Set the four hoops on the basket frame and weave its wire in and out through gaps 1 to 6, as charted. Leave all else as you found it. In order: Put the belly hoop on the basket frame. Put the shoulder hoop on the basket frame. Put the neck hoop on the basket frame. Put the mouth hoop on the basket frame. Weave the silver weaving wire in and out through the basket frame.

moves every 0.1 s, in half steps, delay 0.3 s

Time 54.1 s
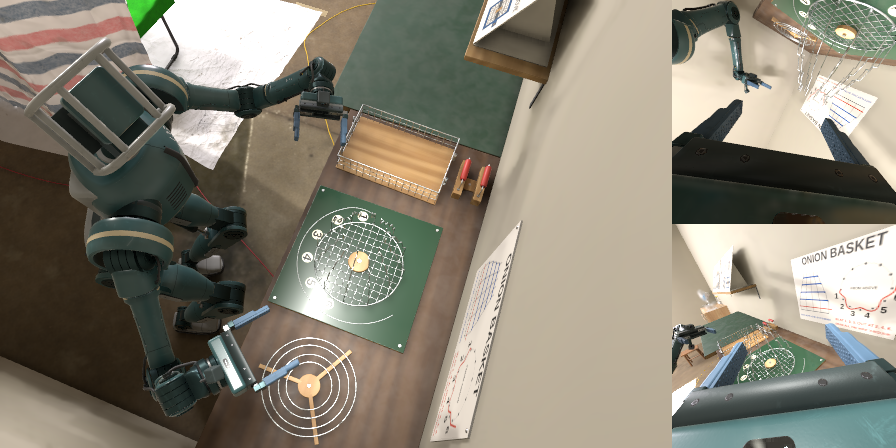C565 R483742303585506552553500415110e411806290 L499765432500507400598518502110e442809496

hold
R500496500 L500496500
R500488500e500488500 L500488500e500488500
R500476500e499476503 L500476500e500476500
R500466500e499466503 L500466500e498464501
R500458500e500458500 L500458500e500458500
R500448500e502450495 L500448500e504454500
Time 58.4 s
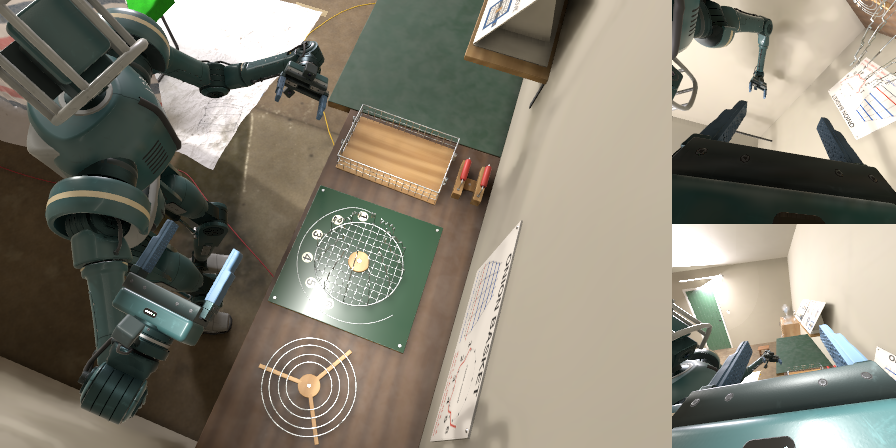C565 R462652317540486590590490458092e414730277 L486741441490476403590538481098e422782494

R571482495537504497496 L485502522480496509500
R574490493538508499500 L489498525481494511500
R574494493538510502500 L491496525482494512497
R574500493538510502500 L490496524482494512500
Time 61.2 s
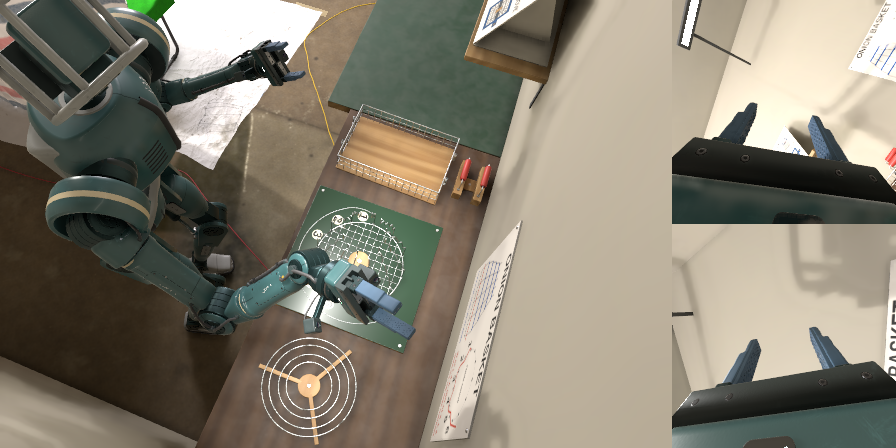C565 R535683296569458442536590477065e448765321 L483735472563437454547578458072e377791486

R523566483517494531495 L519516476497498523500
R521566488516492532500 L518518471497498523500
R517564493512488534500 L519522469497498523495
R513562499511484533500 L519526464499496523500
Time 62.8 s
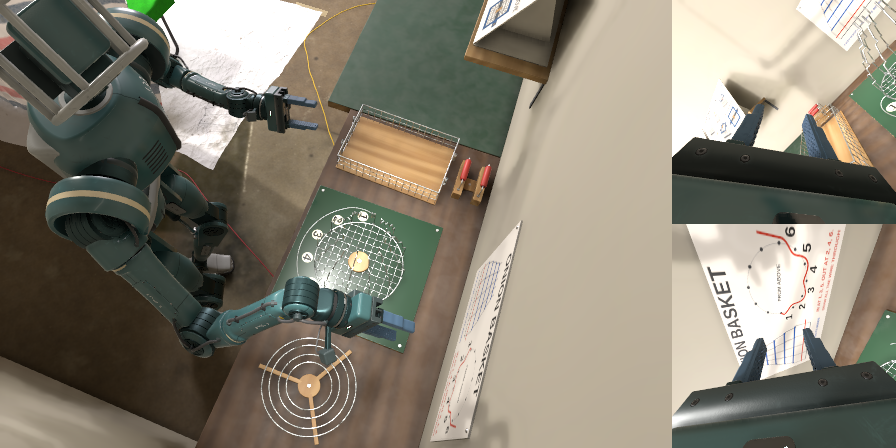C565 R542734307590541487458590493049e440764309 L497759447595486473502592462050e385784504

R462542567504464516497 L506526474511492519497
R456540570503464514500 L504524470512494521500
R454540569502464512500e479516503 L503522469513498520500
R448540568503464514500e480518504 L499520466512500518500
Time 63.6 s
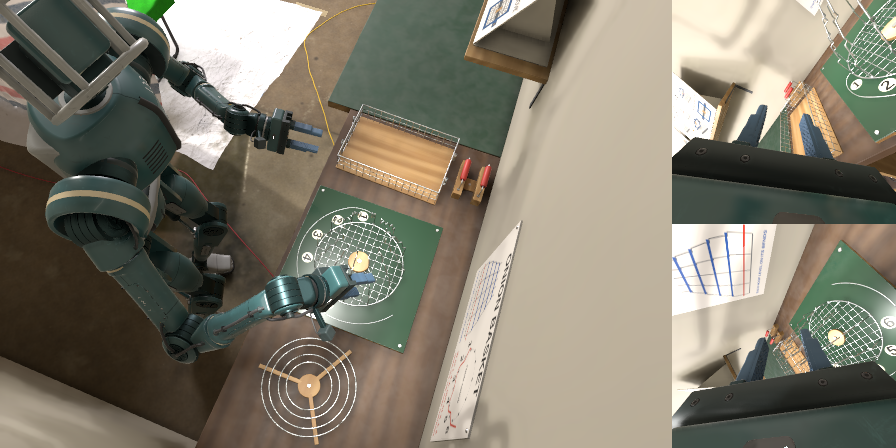C565 R524753337573559534449580469043e430770307 L499770434597518483479595477043e400786498

R429528562505464509500 L490512466514508517500
R426526560505464509500 L490510469512508514500
R428522556505464509497e479516507 L490508474511506512497
R445516542504472507500 L494506481509504509500
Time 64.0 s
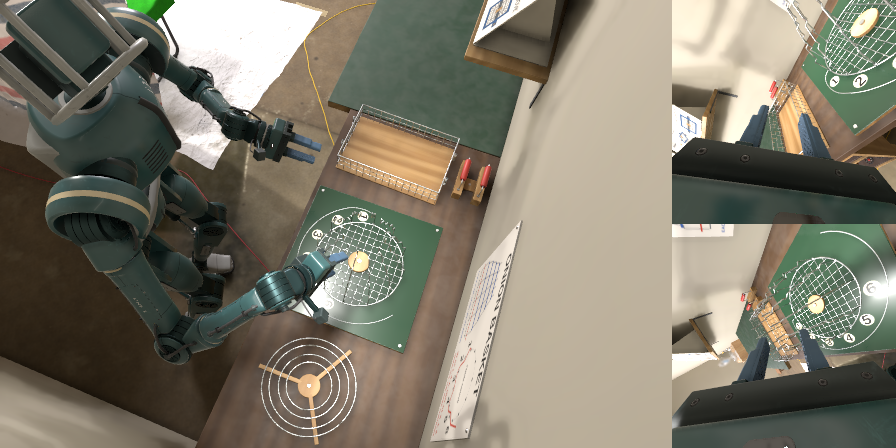C565 R508760353554563556454577456043e423774307 L497774426592534482464593491042e409787493

R463512528503482505500 L498504488505504504500
R481506515502490503500 L500502496501502502500
R496502505
L500500500
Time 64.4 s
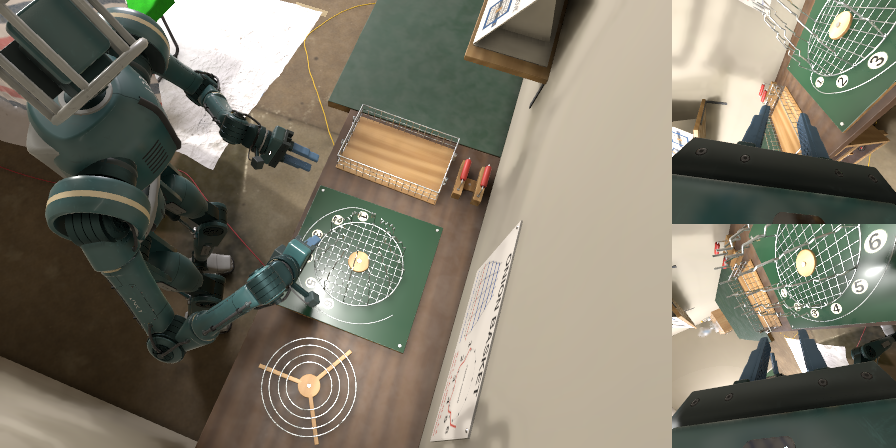C565 R495764362538564567461577449040e419777308 L495775422589541481458591499039e413787490

hold
hold
hold
R498500501
L499500498501500502500
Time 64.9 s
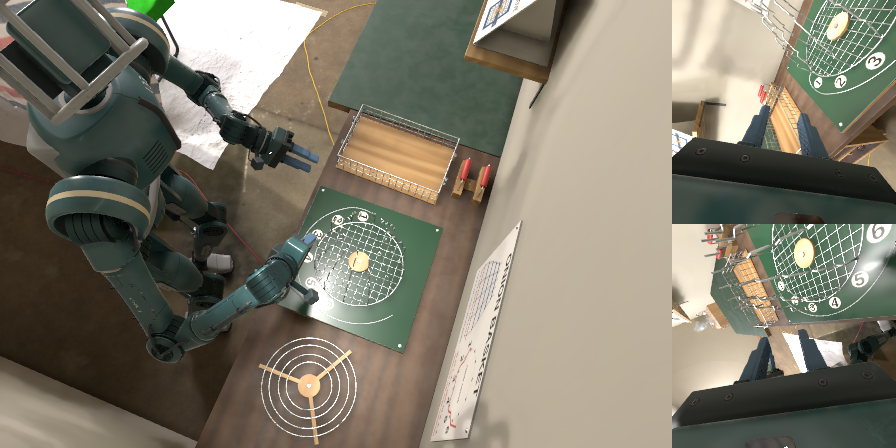C565 R495764363536564568461577449040e419777308 L495775422589541481458591498039e413787490

hold
hold
hold
B500500497
B500502490
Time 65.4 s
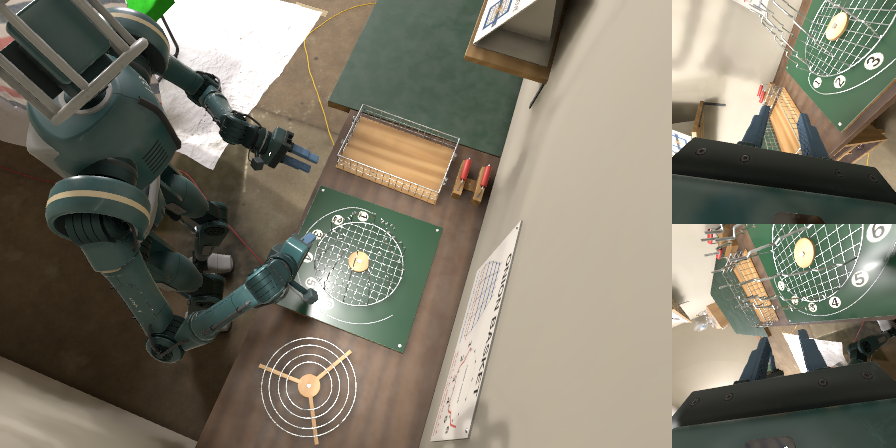C565 R495764363537564568461577449040e419777308 L495775421589542481457590499039e414787489

B499504479
B499506468
B499508457
B499510448
B499511441
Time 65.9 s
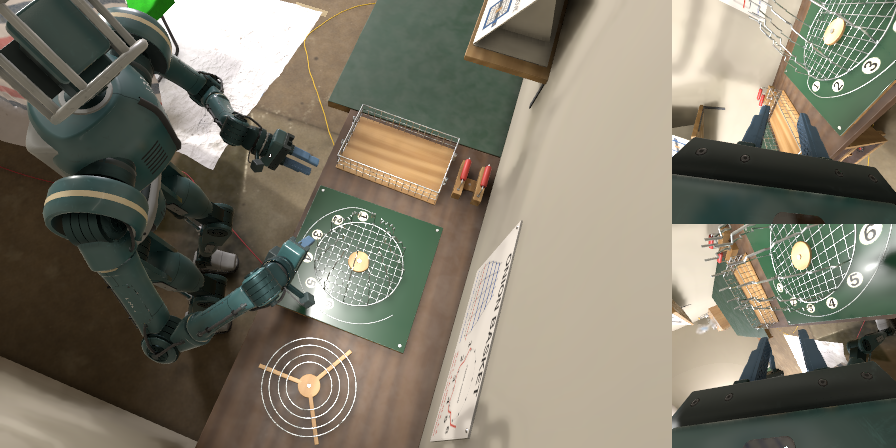C565 R492765359540564566459577451040e412777307 L495775417588542477457590501039e418787489

B499512434
B499513429
B499514426
B499514424
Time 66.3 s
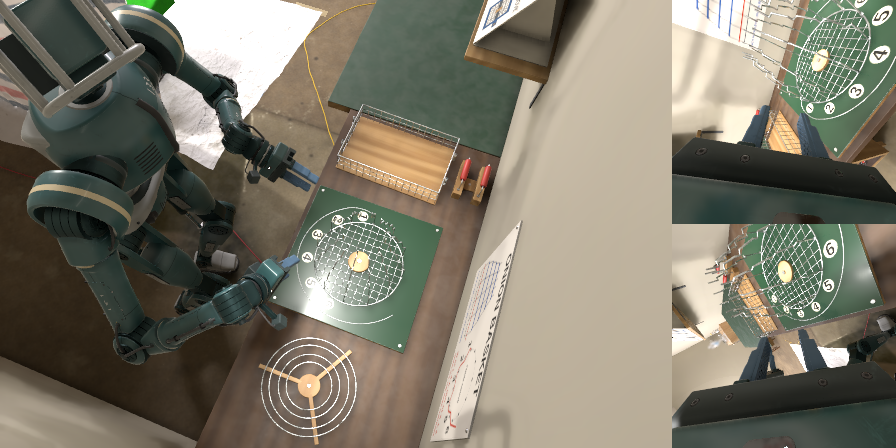C565 R482764345550564558451577458040e393777308 L495775402583542463458590508039e432787485

B499514423
B499513426
B499513430
B499512434
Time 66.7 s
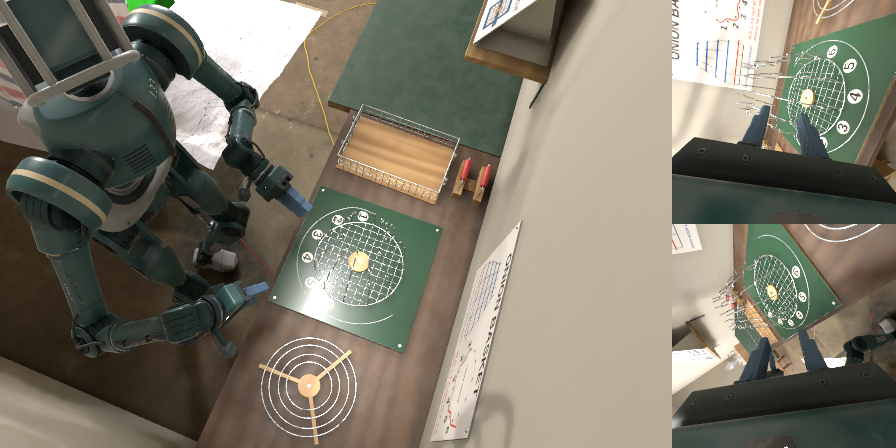C565 R467764331561564547444577469040e375777311 L491775384573542447460590516039e444787479

B499511439
B499509448
B499508458
B499506467
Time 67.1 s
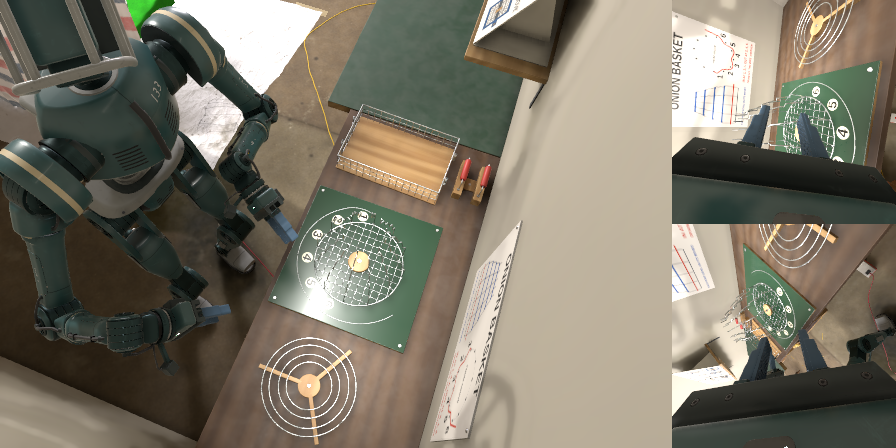C565 R445764319571564531438577484040e349777323 L481775364558542431465590526039e460787467

B499504477
B500502489
hold
hold
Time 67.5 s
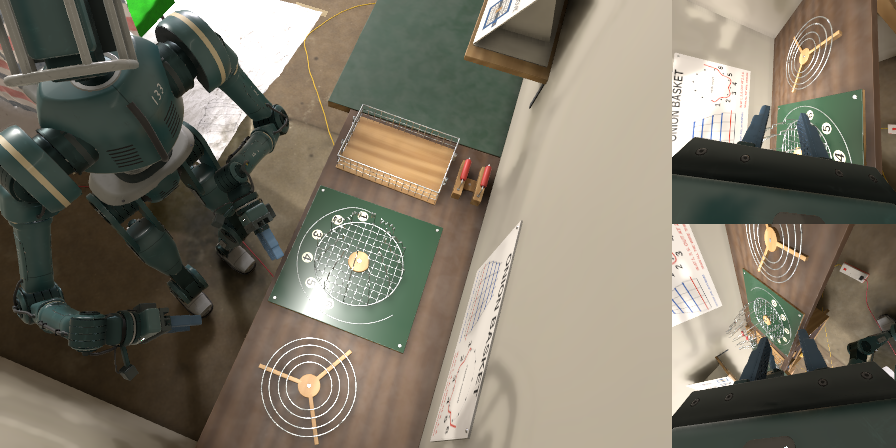C565 R433764314574564522436577491040e340777329 L475775355549542424469590530039e465787460

hold
hold
R504508495 L491508496498506501500
R509516488499500503497 L481518490496514505497
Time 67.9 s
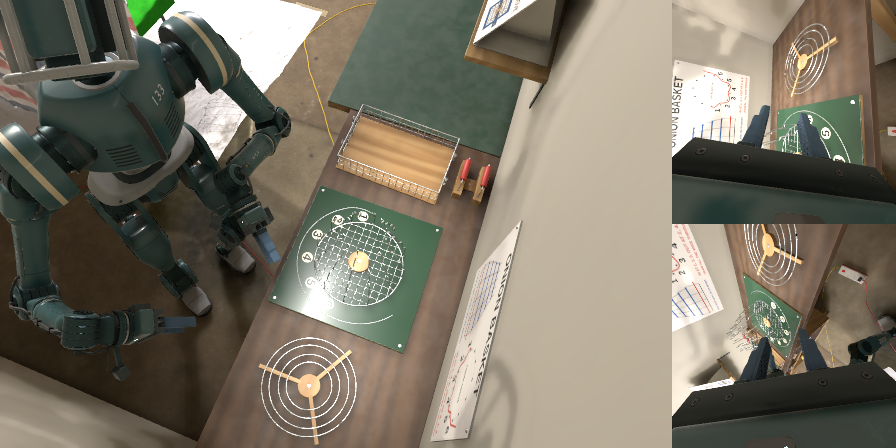C565 R432765314574564521436577492040e340777330 L474775354549542423469590530039e466787460

R514524481498500505500 L468530483493522508500
R519530476498500505500 L457540476493528513497
R523536471498500505500 L449548466493532516500
R527542467498500508496 L446552457494532517500
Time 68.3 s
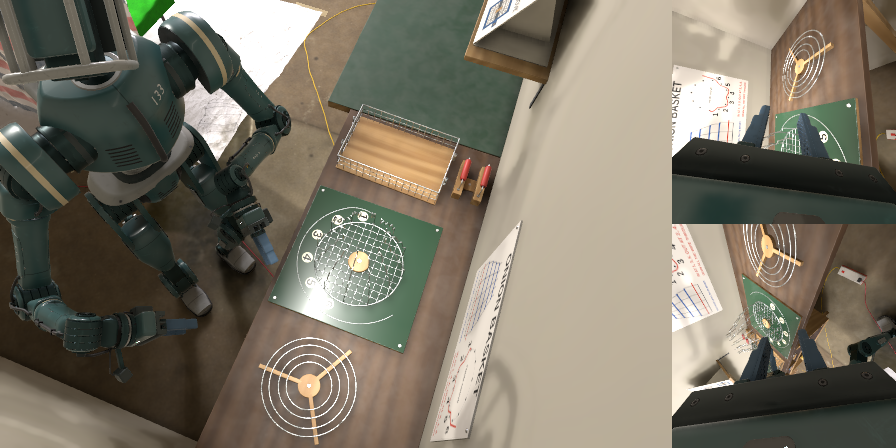C565 R434767312573565521435576492037e341777329 L471778353542542419469590530036e466786463

R528546464498500508500 L448556444496530521500
R528544464497500506500 L452558430499528523496
R527544462497500506500 L464552419505524522500
R527546462498500508496 L476540412513520520497
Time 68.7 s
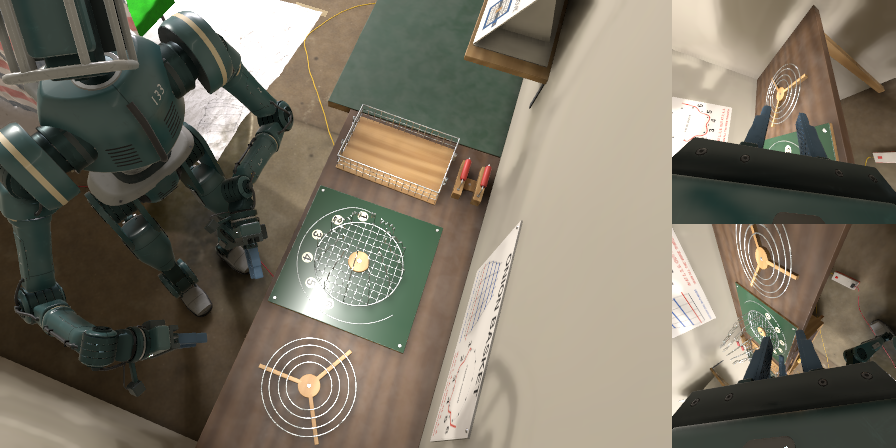C565 R439775306569569521431572490033e346776327 L460789345517541410465588534036e468785463

R528544464498502508500 L494516419523512517500
R528544464498502508500 L505496431532504512500
R525544463498500508500 L511484457535500506500
R526544465497500506496 L514480481537496500497
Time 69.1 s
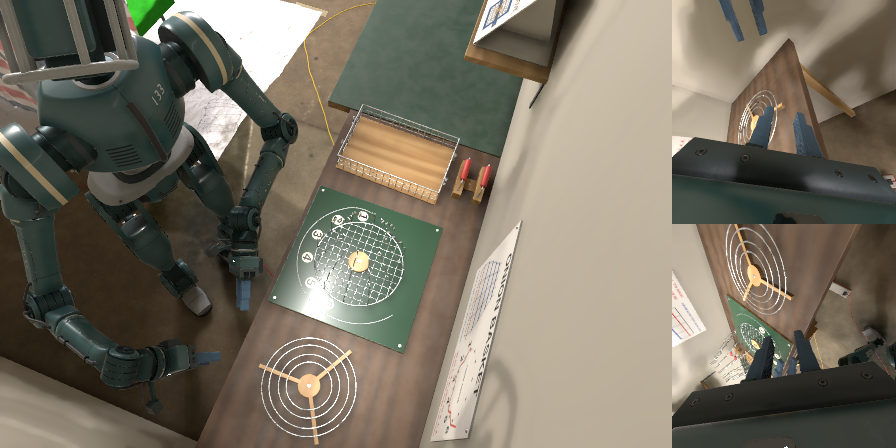C565 R445784298566573520428568489029e350775325 L454799329497546411459580543029e472782450

R528542464495500507500 L521488497534492495500
R526542465498500508497 L527496503532486491500
R524540469498502508500 L534510504527482487500
R522536474 L538520502524478485497
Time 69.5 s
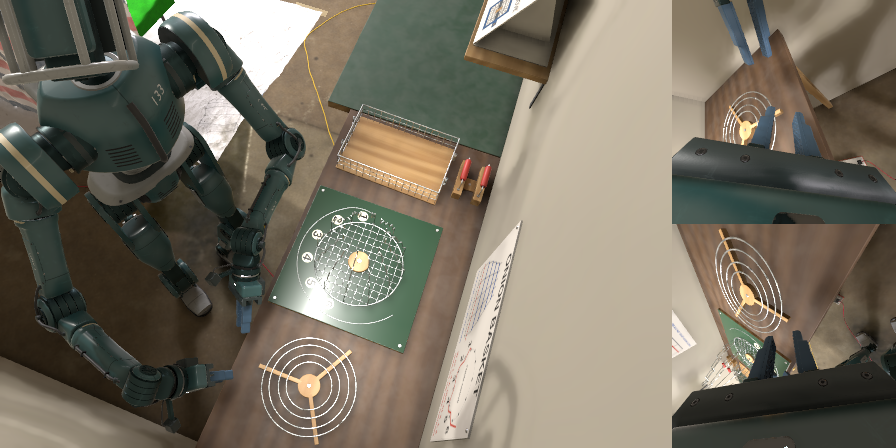C565 R452794290561577518424564488025e358772323 L456797319494567426455564561026e477772431

R522534481497500504500 L543530499519474480500
R520532487497500504500 L545536495513474479500
R520532496 L541542491508478482500
R521530500 L534544483504484486500
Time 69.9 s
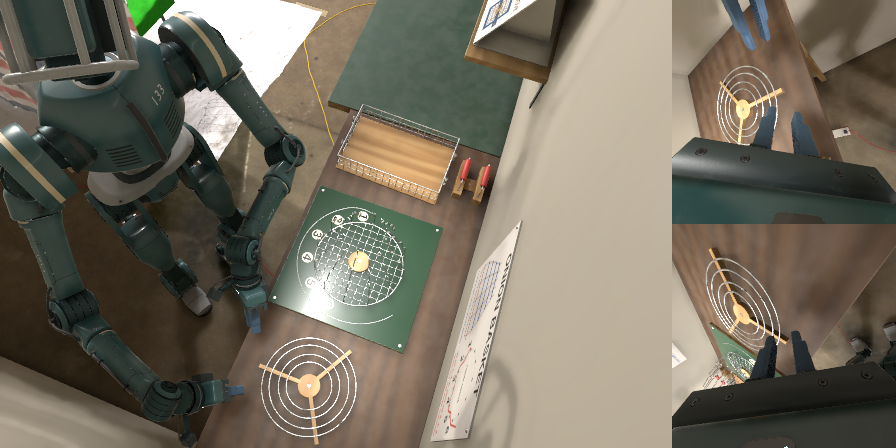C565 R458804283556581517420559487022e369768321 L465799319513582443450555567023e476766421

R515524503 L525542479502492492500
R511516503 L517534481
R506508503 L508518489
R503504501 L501506497
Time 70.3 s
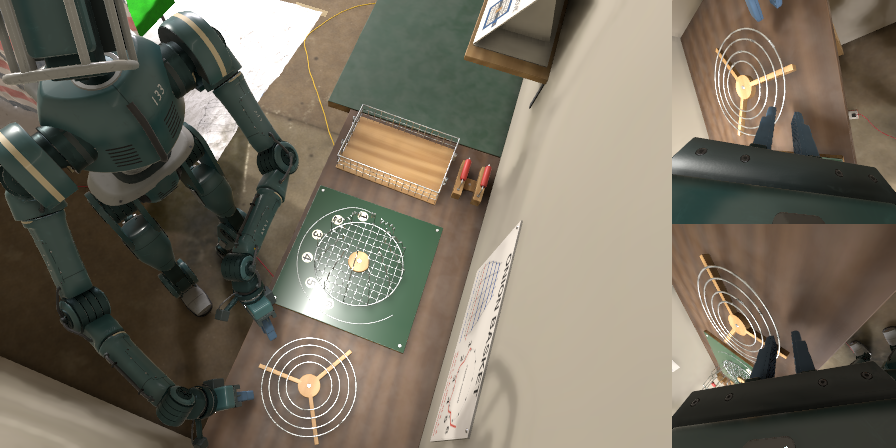C565 R463811282555582516419557486022e374768322 L473809317530582452447557563023e471766415

L500502500
hold
hold
hold
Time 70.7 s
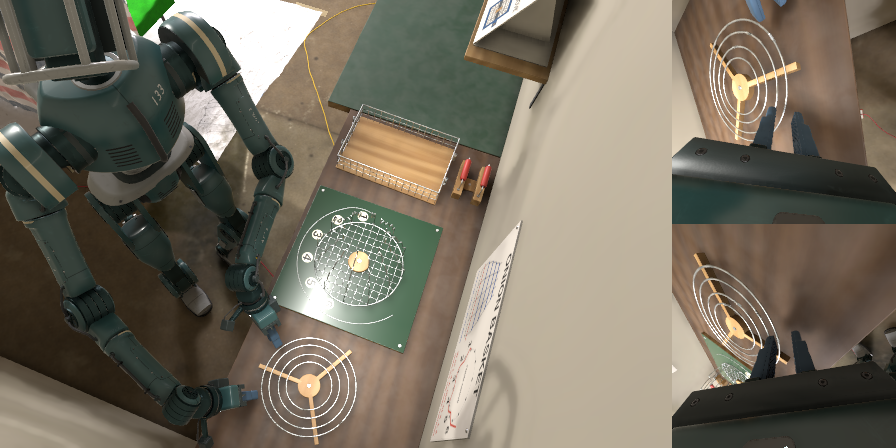C565 R464813283555582516419557486022e375768322 L475812314531582452448557563023e470765414

R510496506498500497496 L504512495500500500495
R520496512499500494493 L509522491500500500492
R523508512 L510526490
R520520507 L509524488
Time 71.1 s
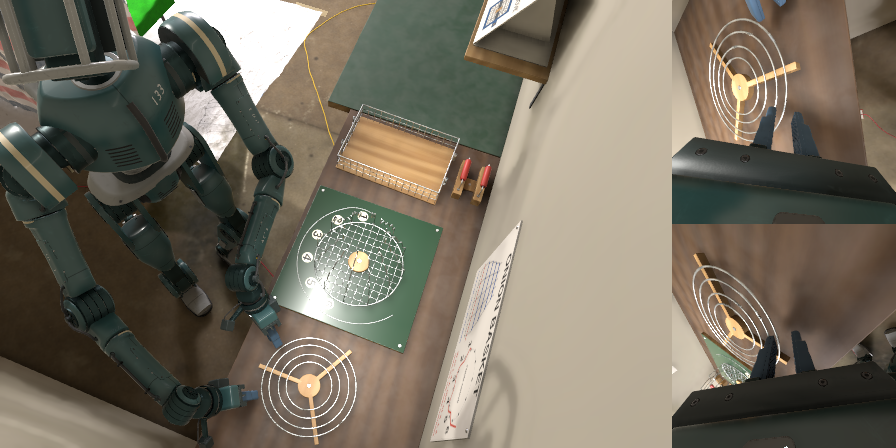C565 R465812283556581516420558486018e375768322 L475813314531582452448557563022e470765414

R516520505 L508522489
R511516503 L507518492
R506512503
L501504497
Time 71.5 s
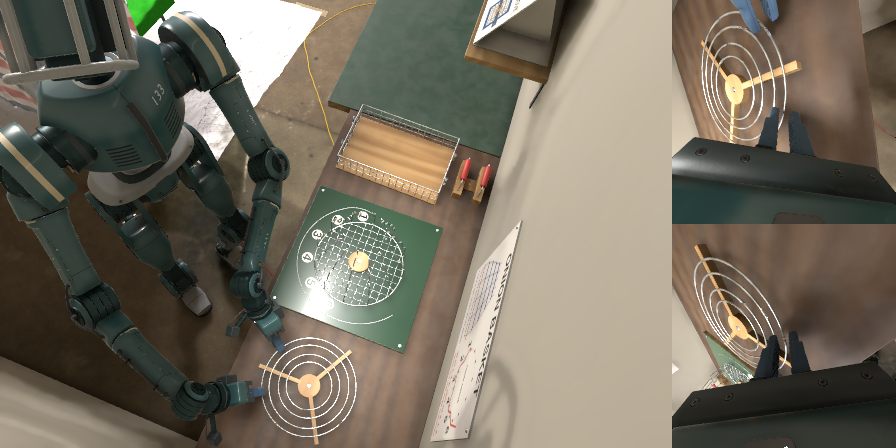C565 R470815285558580516421560486015e378768324 L477819312531582452448557563015e467765412

hold
R502500499500500500485 L501504497500500500485
hold
hold
